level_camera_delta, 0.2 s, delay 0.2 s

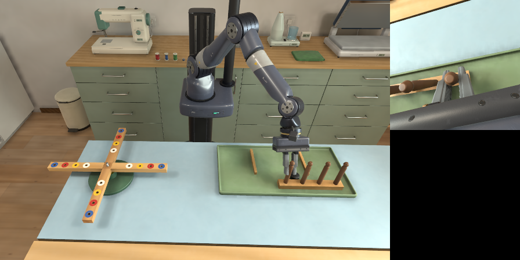R 329 674 580, 3 84 -54, -100 1 -4, 15. Base. Camera 766, 0 64 77, 100 1 0

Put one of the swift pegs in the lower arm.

R485463501500500500485 B500500500
